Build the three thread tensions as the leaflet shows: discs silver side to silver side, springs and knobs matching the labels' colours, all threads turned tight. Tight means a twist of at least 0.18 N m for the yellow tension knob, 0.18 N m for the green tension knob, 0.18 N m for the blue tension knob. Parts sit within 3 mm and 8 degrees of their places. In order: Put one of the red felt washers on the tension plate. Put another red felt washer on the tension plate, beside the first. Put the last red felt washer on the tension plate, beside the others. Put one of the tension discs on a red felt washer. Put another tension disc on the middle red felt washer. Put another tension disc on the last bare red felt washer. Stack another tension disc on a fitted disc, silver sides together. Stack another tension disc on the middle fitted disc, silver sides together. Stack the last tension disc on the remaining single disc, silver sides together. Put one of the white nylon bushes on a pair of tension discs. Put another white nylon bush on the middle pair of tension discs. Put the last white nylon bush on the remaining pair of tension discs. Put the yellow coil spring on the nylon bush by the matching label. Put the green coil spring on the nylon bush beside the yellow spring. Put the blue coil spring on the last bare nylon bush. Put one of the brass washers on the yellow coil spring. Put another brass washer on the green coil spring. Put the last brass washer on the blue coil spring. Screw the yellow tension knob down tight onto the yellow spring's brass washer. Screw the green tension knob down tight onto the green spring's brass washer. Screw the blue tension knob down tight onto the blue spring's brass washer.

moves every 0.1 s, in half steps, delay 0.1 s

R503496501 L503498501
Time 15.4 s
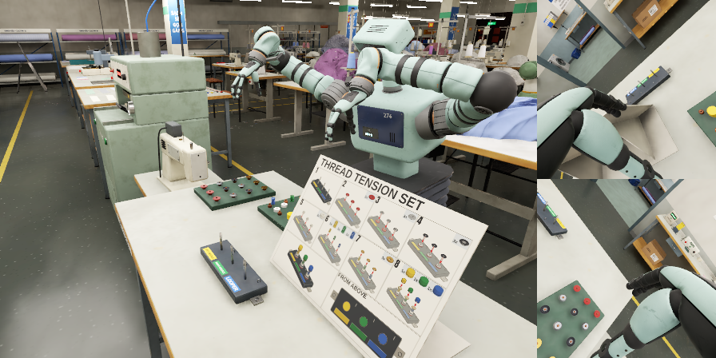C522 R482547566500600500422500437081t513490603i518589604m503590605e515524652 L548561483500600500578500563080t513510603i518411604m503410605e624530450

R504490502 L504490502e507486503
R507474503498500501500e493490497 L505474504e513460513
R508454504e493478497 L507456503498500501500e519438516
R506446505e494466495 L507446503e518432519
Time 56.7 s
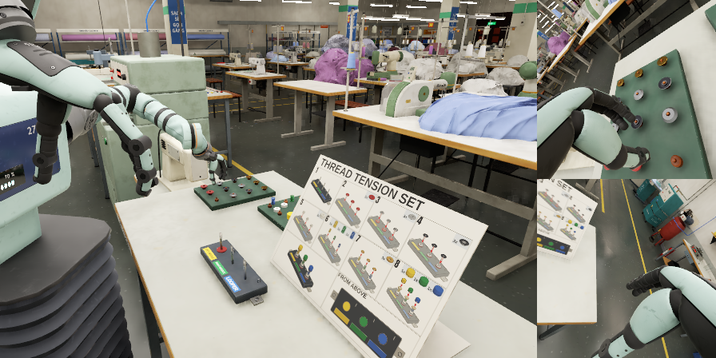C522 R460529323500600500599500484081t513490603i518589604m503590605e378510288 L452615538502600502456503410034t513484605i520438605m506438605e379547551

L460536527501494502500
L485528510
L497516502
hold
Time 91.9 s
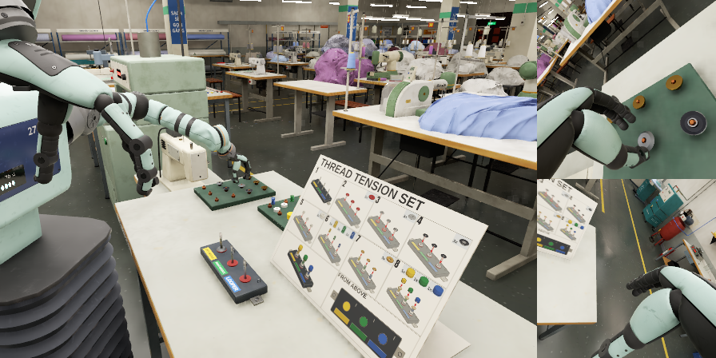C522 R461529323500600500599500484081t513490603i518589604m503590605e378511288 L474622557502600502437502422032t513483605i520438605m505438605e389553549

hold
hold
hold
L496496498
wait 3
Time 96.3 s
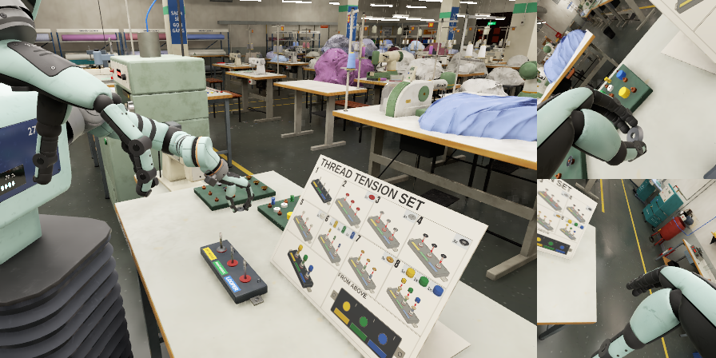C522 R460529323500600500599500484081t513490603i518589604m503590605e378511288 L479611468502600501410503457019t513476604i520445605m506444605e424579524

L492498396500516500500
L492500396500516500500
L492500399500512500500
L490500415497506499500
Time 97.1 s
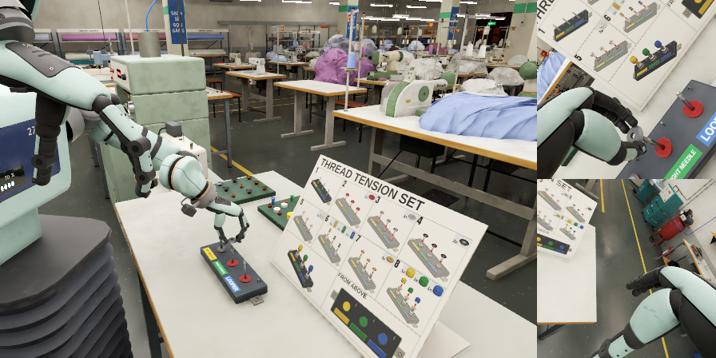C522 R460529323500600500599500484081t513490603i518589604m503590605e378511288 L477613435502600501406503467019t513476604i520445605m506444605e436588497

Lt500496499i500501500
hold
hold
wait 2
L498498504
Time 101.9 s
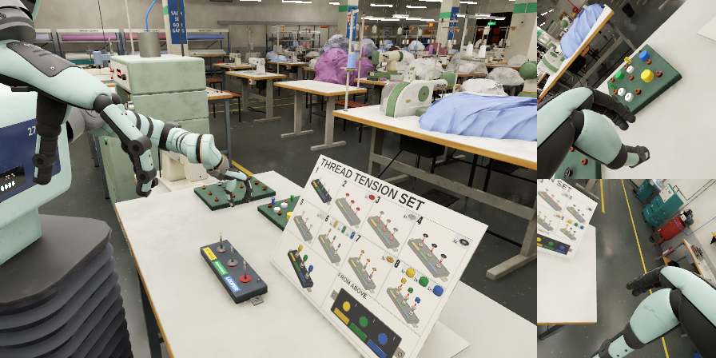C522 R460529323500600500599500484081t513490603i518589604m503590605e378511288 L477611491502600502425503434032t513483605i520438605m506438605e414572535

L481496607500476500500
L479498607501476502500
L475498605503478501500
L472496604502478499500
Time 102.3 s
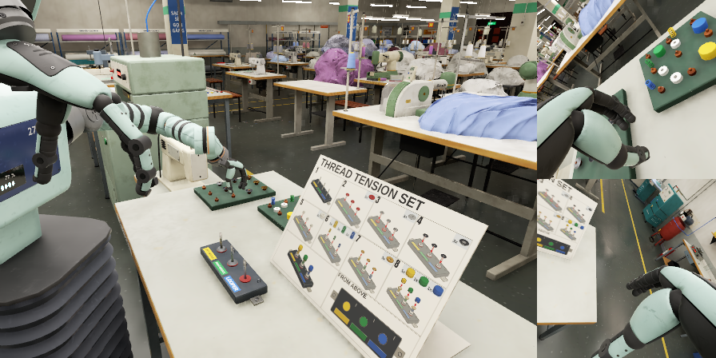C522 R460529323500600500599500484081t513490603i518589604m503590605e378511288 L473611515502600502438503422032t513483605i520438605m506438605e401560545

L467496605500476500500e446444525
L464498603500476500500e448448519
L459498603503476501500e451452514
L456500603503476501500e449466511
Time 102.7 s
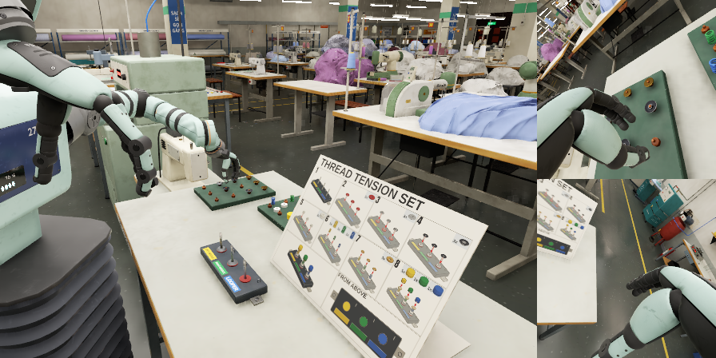C522 R460529323500600500599500484081t513490603i518589604m503590605e379511288 L465611538502600502453502412032t513483605i520438605m506438605e389548550

L455506601501476502500e445488508
L451514599501478502500e447508505
L454528582502486499500e452522501
L464536561502494499500
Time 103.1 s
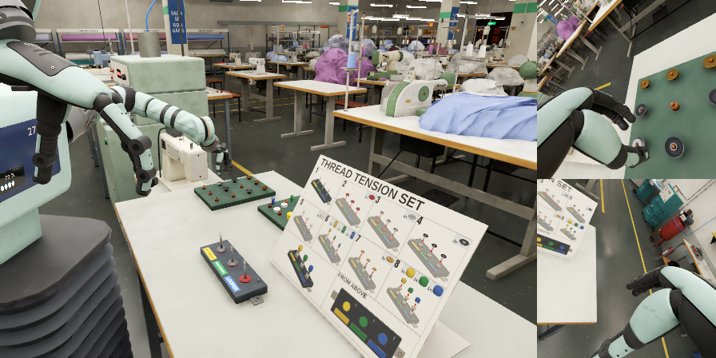C522 R460529323500600500599500484081t513490603i518589604m503590605e378511288 L456614558501600502466502406032t513483605i520438605m506438605e377548551

L479536534
L491530511
L496516501
L497504499
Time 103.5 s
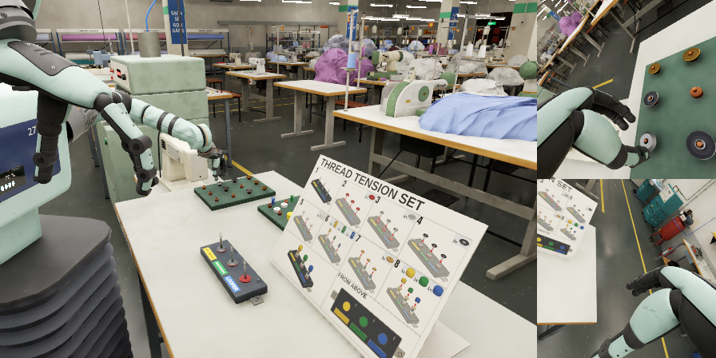C522 R461529323500600500599500484081t513490603i518589604m503590605e379511288 L453621563501600502466502406032t513483605i520438605m506438605e375552550

hold
hold
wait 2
L499496498
L499496496
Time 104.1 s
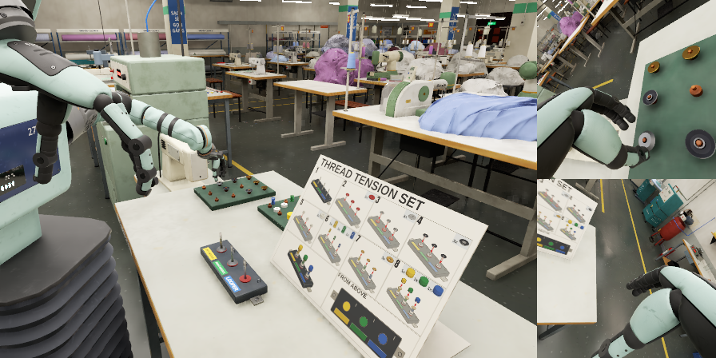C522 R460529323500600500599500484081t513490603i518589604m503590605e379511288 L453621563501600502466503406032t513483605i520438605m506438605e375552550

hold
hold
hold
L497510499
L496522501
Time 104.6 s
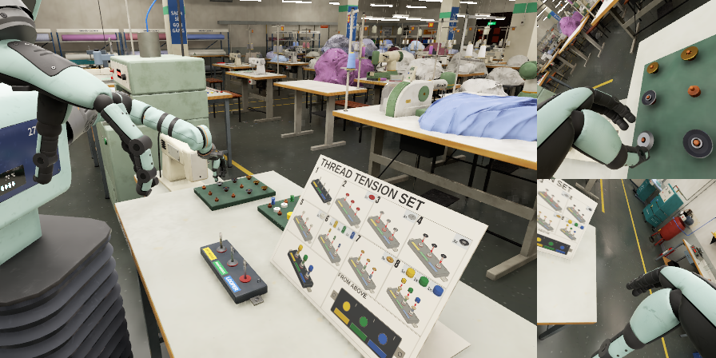C522 R460529323500600500599500484081t513490603i518589604m503590605e379511288 L453622562501600502466503406032t513483605i520438605m506438605e375553550

L497522499
L499514498
L498506501
hold
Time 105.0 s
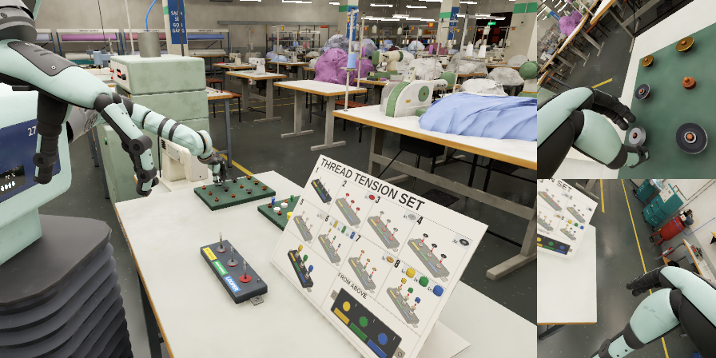C522 R461529323500600500599500484081t513490603i518589604m503590605e379511288 L453626562501600502466503406032t513483605i520438605m506438605e375556550

hold
hold
Lt500494500i500505500m500505500
hold
Lt500494500i500505500m500505500
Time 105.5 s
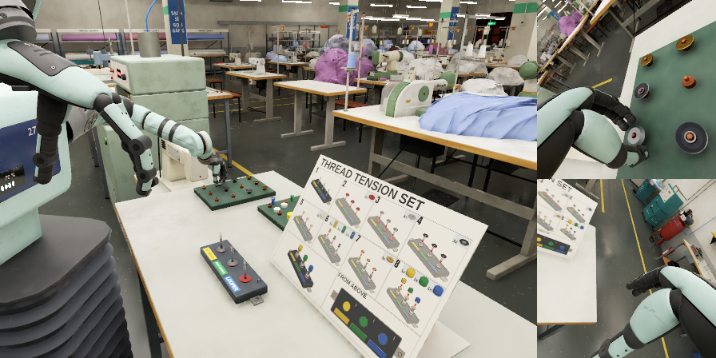C522 R460529323500600500599500484081t513490603i518589604m503590605e379511288 L453627563501600502466503406025t513479605i520441605m506442605e375556550

Lt500495500i500505500m500505500
Lt500500499i500505500m500505500
Lt500499500i500501500m500501500
Lt500494498i499502499m500502499
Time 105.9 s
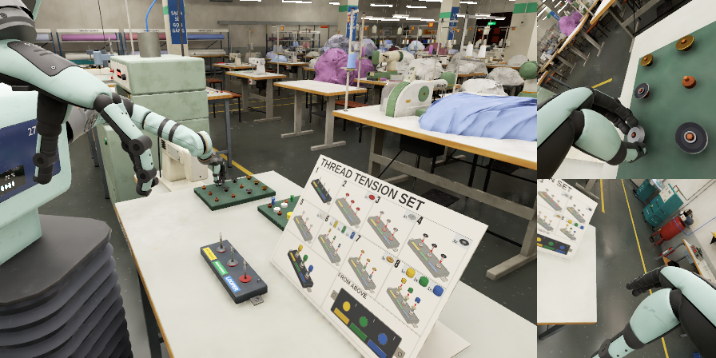C522 R460529323500600500599500484081t513490603i518589604m503590605e379511288 L453627563501600502466503406021t513479605i520445606m506446606e375556550

Lt501490498
L499492498i499503499
L499484498m500503498
L499472498i500504499
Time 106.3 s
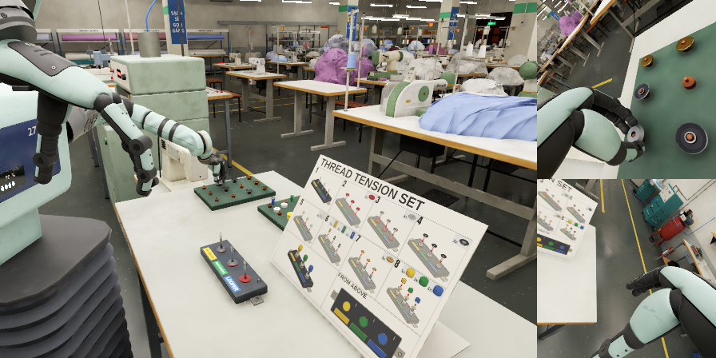C522 R460529323500600500599500484081t513490603i518589604m503590605e379511288 L453625562501600502466503406019t513476604i520444605m506445605e375555550

L499460496
L506450477
L517442450500504500500e524464503
L530446426500510500500
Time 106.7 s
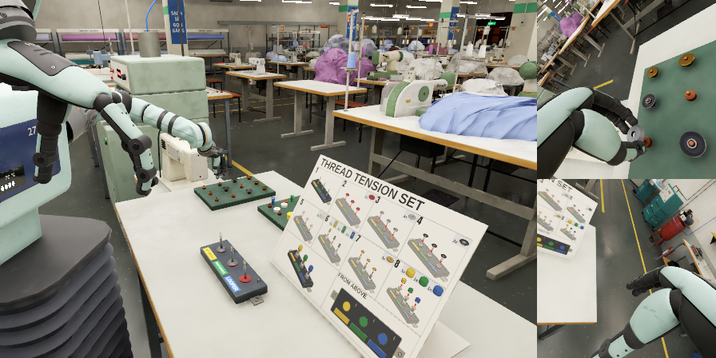C522 R460529323500600500599500484081t513490603i518589604m503590605e379511288 L455615557501600502465503406019t513476604i521444605m506445605e377548551

L535464410500518500500
L537482402500522500500
L536492400500524500500
L535496399498524501500
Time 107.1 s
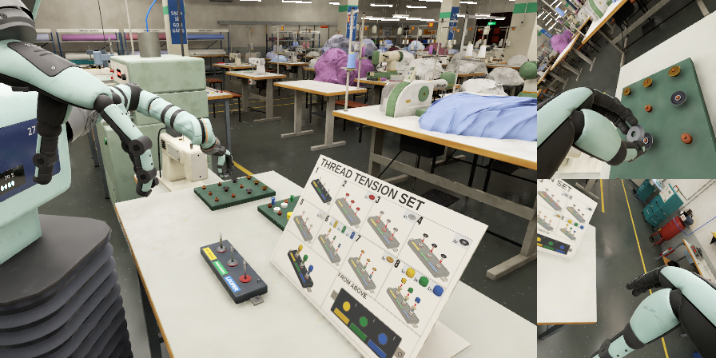C522 R461529323500600500599500484081t513490603i518589604m503590605e379511288 L464611536502600503451504413019t513476604i521444605m506445605e389546550

L532496398498524501500
L531496396497526499500
L528498396497526499500
L528498396500526500500
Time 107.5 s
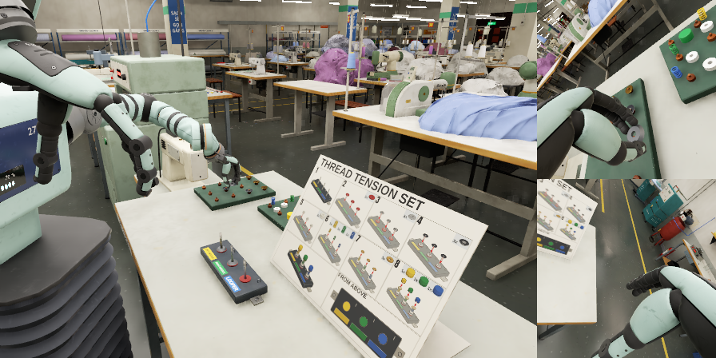C522 R460529323500600500599500484081t513490603i518589604m503590605e378511288 L471611514502600503436503423019t513476604i521444605m506445605e401557546

L526498397499524498500
L524498397497524499500
L521496396498524501500
L519496397500524500500
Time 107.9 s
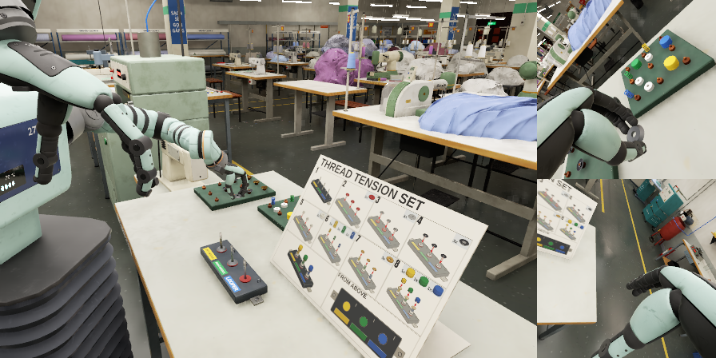C522 R461529323500600500599500484081t513490603i518589604m503590605e378511288 L477611491501600502423503436019t513476604i521444605m506445605e414570536

L518498395499526498500
L515498395497526499500
L514496396497524499500
L514496396499524498500
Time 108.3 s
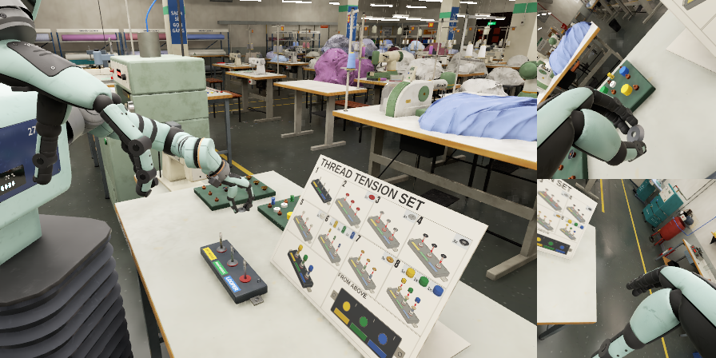C522 R460529323500600500599500484081t513490603i518589604m503590605e378511288 L481611468502600502412503452019t513476604i521444605m506445605e426579523

L512498397499524498500
L509498397498524501500
L508496395498524501500
L506496396499522498500
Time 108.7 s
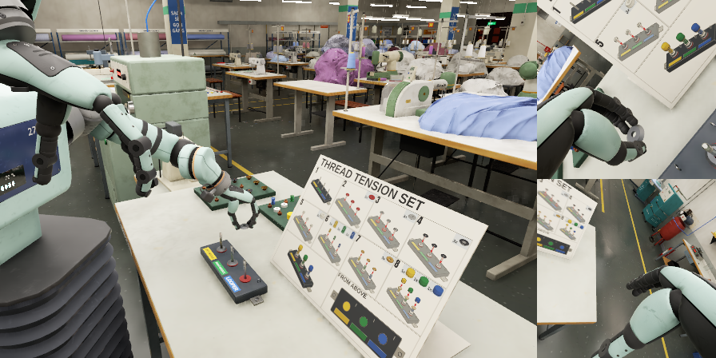C522 R460529323500600500599500484081t513490603i518589604m503590605e378511288 L484611445502600502405502469019t513476604i521444605m506445605e436583506

L504500396499516498500
L502502407497510499500
L501502424
L500504447
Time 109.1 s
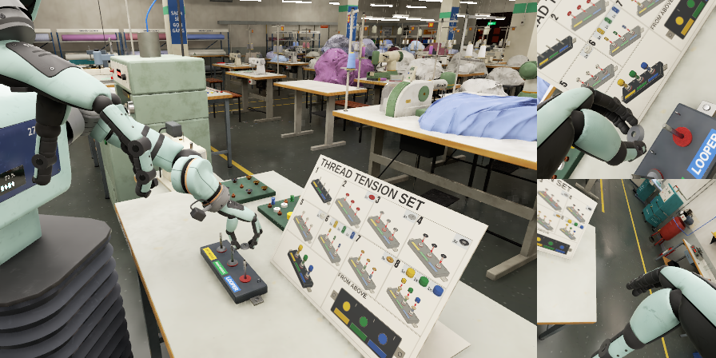C522 R460529322500600500599500484081t513490603i518589604m503590605e378511288 L485612424502600501403503477019t513476604i521444605m506445605e442585489

L499508470
L497508488i499505499m499502500
hold
hold
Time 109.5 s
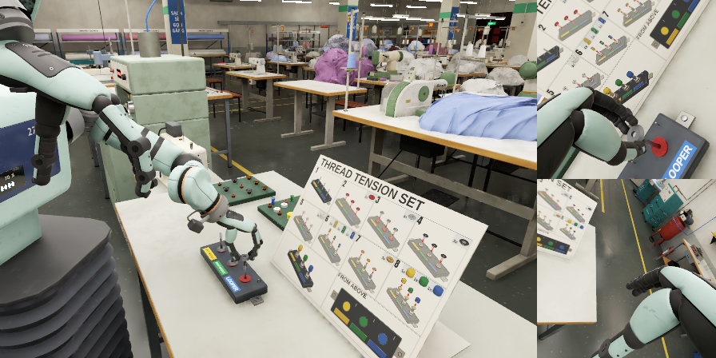C522 R460529323500600500599500484081t513490603i518589604m503590605e378511288 L485613419503600501403503477019t513476604i520444605m505445605e442586485

hold
hold
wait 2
L499498506
hold
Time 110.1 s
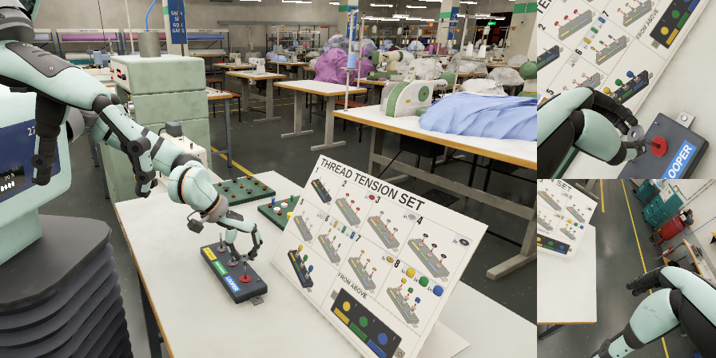C522 R460529322500600500599500484081t513490603i518589604m503590605e378511288 L485614419503600501403503477019t513476604i520444605m505445605e442586485

hold
L498496501
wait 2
L497502502
L497506502
L498506504
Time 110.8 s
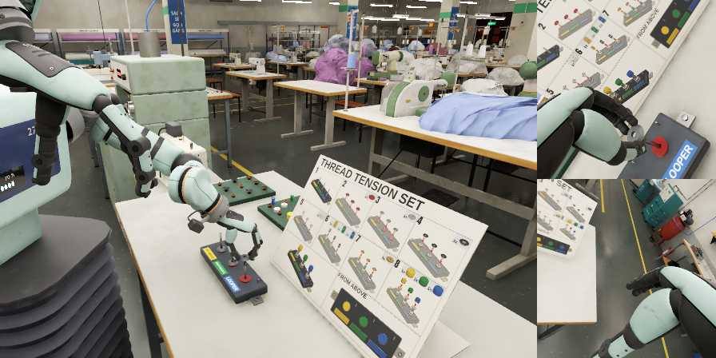C522 R460529323500600500599500484081t513490603i518589604m503590605e378511288 L485614419503600501403503477019t513476604i520444605m505445605e442586485

L499506503
L498504501
hold
hold
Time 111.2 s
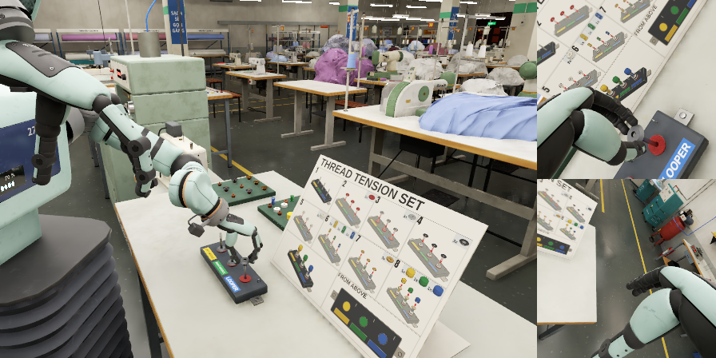C522 R460529323500600500599500484081t513490603i518589604m503590605e378511288 L485616420503600501403503477019t513476604i520444605m505445605e442587485

hold
L498504504
L498514504
L498524501
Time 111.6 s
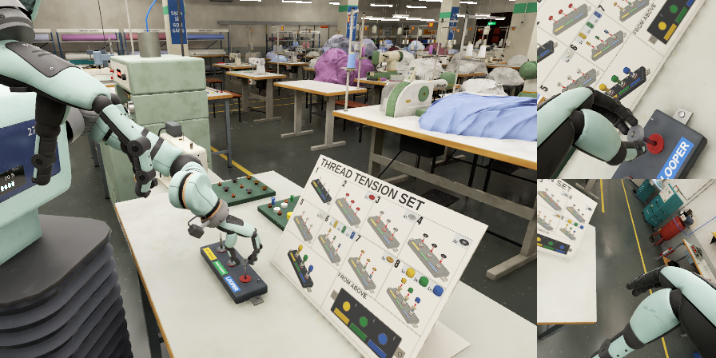C522 R460529323500600500599500484081t513490603i518589604m503590605e378511288 L485618420503600501403503477019t513476604i520444605m505445605e441587486

L498532501
L498532501
L497524502t500494499e499500503
L497516502
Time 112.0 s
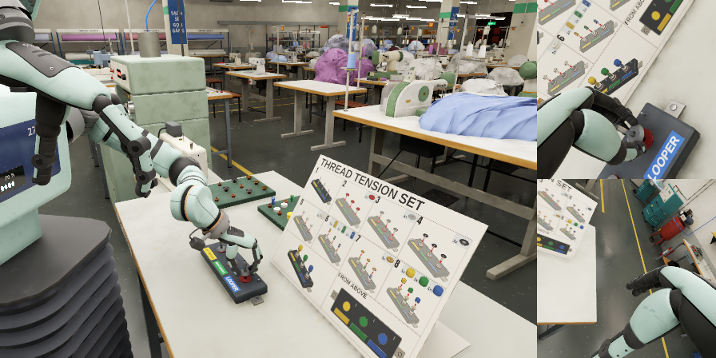C522 R460529323500600500599500484081t513490603i518589604m503590605e378511288 L485625419503600501403503477019t513476604i520444605m505445605e440588486

L499508503
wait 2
L497498502
hold
Lt501495499i499503499m501502500
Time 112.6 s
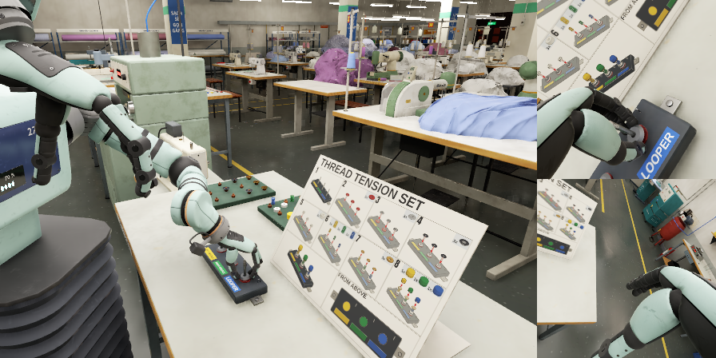C522 R460529323500600500599500484081t513490603i518589604m503590605e378511288 L485626420503600501403503477019t512476605i520445605m505445605e440588486

Lt500498500i500501500m500501500
L499496503500502500500t500501500i500499500m500499500
L499496503500504500500t500501500i500499500
L498496501t500502500i500498500m500498500
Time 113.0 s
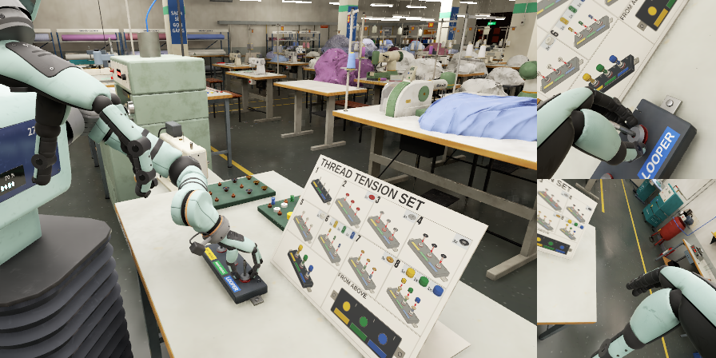C522 R460529323500600500599500484081t513490603i518589604m503590605e378511288 L485626420502600501402503478021t512478605i520443605m505444605e440588487

L498492501t500503500i500497500m500497500
L498488501t500506500i500495500m500494500
L498478501
L498462504
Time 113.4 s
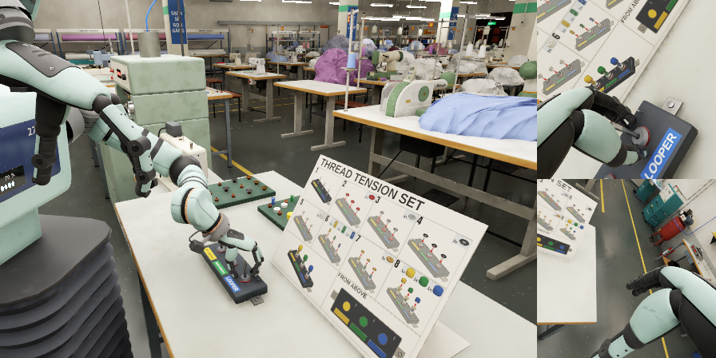C522 R460529323500600500599500484081t513490603i518589604m503590605e378511288 L485624420503600501402503478031t512483605i520439606m505439606e440588487

L497442514t501501500
L498434528500496500500e510484515
L497450560500492500500e500486539
L498472589500488500500e485492566
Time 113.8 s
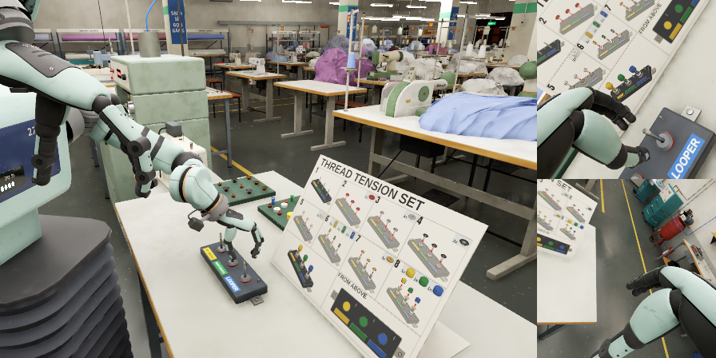C522 R460529322500600500599500484081t513490603i518589604m503590605e378511288 L485612426503600500403503476033t513484605i520438605m505438606e441585492

L496486604500486500500e475492577
L496492607502484499500e471490578
L497496606503484501500e467484579
L497498606501486502500
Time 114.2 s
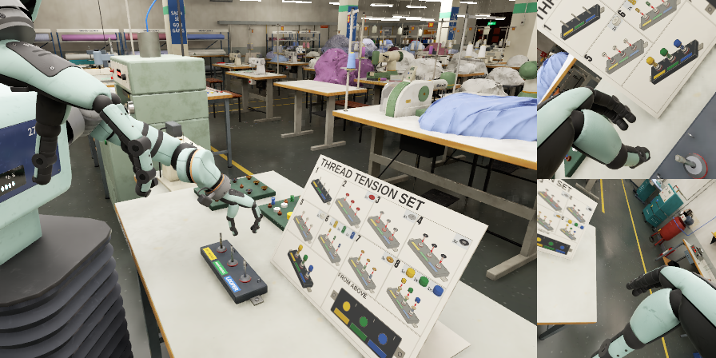C522 R460529323500600500599500484081t513490603i518589604m503590605e378511288 L484611449503600501406503465033t513484605i520438605m505438606e434583509

R498498501 L496498604500486500500
L496498604500484500500
L496498604501484502500
L496498604503486501500
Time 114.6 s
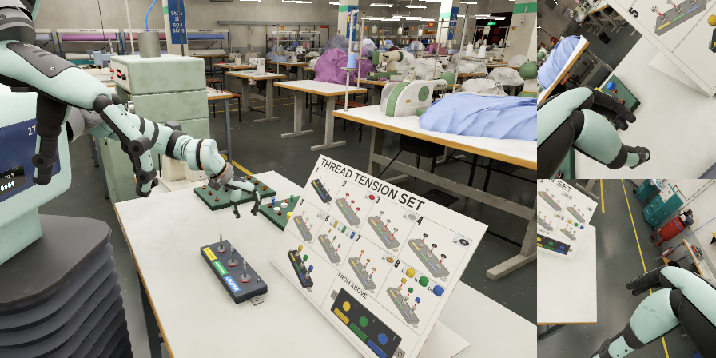C522 R460529323500600500599500484081t513490603i518589604m503590605e378511288 L483611472502600501411502455033t513484605i520438605m505438606e424577526

L496498604502486499500
L495498603500486500500
L495496603500486500500
L496496604502484499500
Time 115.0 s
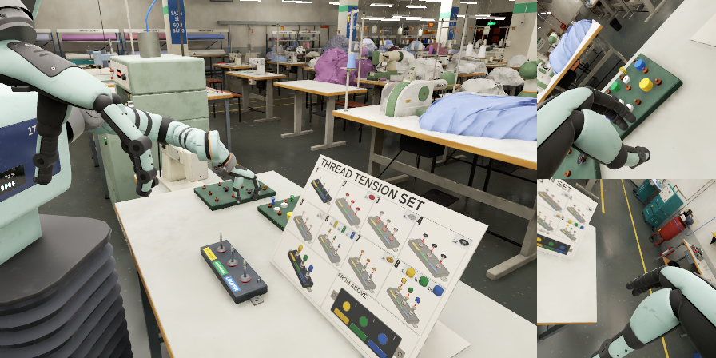C522 R460529323500600500599500484081t513490603i518589604m503590605e378511288 L483611495502600501416502446033t513484605i520438605m505438606e412567538

L495496603502484499500
L495498603500486500500
L495500603500486500500
L495500603502486499500
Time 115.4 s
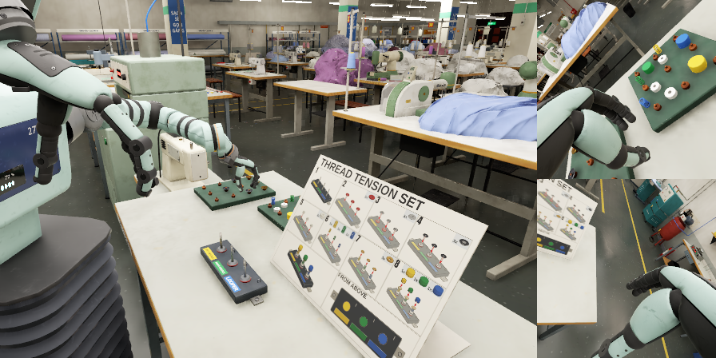C522 R461529323500600500599500484081t513490603i518589604m503590605e378511288 L482611518502600501422502437033t513484605i520438605m505438606e402557546

L497506602502484499500
L497514599501486502500
L496526583501492502500
L496534561502496499500
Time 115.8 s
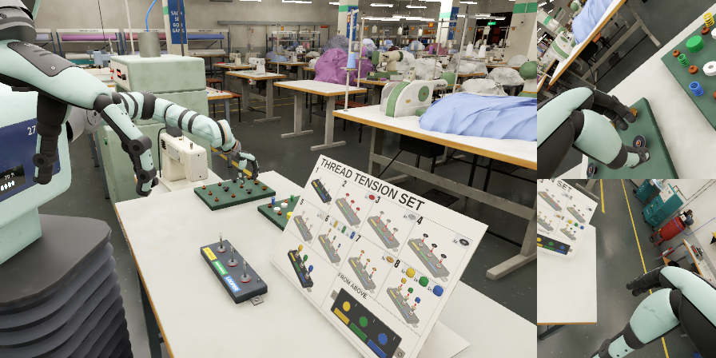C522 R460529323500600500599500484081t513490603i518589604m503590605e378511288 L482615539501600501428502430033t513484605i520438606m505438606e396552548

L497534534
L498528511
L498514501
hold
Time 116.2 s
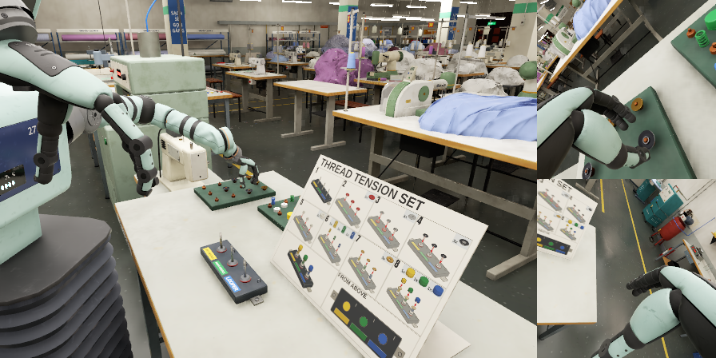C522 R461529323500600500599500484081t513490603i518589604m503590605e378511288 L482621543502600502429503430033t513484605i520438606m505438606e395556547

hold
hold
L497498499
L497504499
L499516498
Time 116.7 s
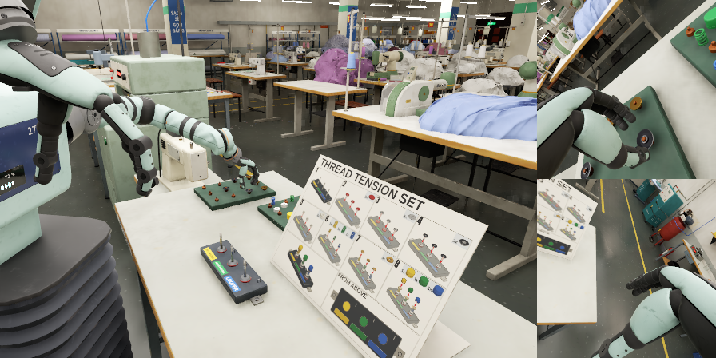C522 R461529323500600500599500484081t513490603i518589604m503590605e378511288 L482622543502600502429503430033t513484605i520438606m505438606e395556547

L499522498
L499518498
L497510499
L497502499
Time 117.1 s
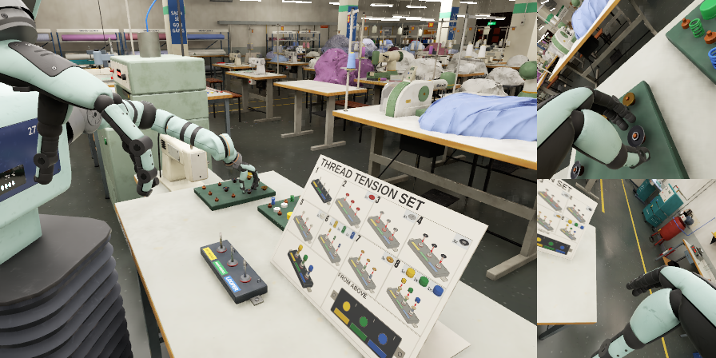C522 R461529323500600500599500484081t513490603i518589604m503590605e378511288 L482626543502600502429503430033t513484605i520438606m505438606e396560547

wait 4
L499496498
hold
hold
hold
Lt500493500i500506500m500505500
hold
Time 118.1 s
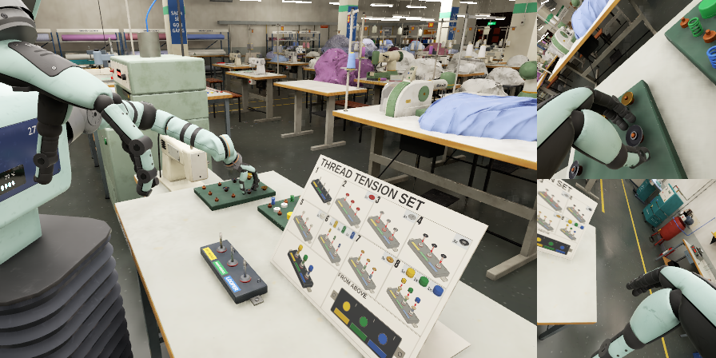C522 R461529323500600500599500484081t513490603i518589604m503590605e378511288 L482627543502600502429503430033t513484605i520438606m505438606e396560547

Lt500493500i500506500m500506500
Lt500494500i500506500m500506500
Lt500495500i500506500m500506500
Lt500497499i499502499m500501499
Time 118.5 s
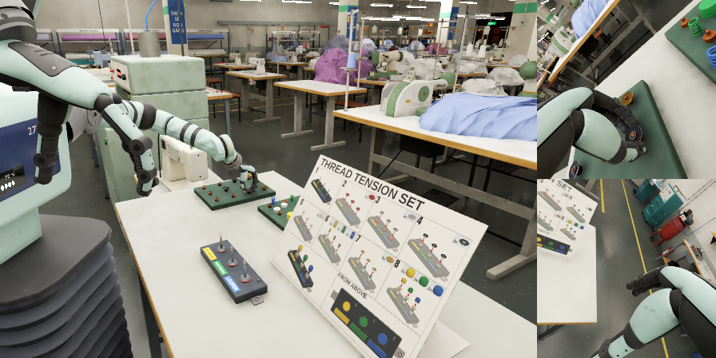C522 R461529323500600500599500484081t513490603i518589604m503590605e378511288 L482626543502600502429503430020t513477605i521445606m505444606e396560547

Lt500493498i499502499m500502498
Lt500490497i499502499m500503498
L497492499i499504499m500504499
L497484499m500505499
